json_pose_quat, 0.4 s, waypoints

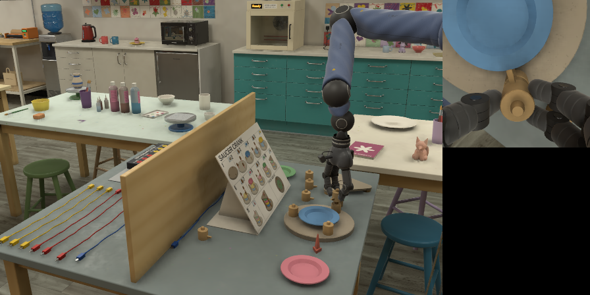R 502 -137 95, 0 0 -100, 65 -76 0, 23, tips 0 -25 176, 15 21 178, -15 20 178. Base. Camera 303 1344 786, 38 -86 -34, -92 -39 -2
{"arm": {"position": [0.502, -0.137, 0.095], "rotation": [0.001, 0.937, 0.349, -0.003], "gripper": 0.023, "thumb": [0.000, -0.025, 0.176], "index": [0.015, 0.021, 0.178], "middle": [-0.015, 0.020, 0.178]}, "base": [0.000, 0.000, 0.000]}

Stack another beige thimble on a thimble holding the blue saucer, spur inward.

{"arm": {"position": [0.502, -0.136, 0.082], "rotation": [0.002, 0.937, 0.348, -0.001], "gripper": 0.008, "thumb": [0.000, -0.014, 0.172], "index": [0.015, 0.014, 0.175], "middle": [-0.015, 0.012, 0.176]}}
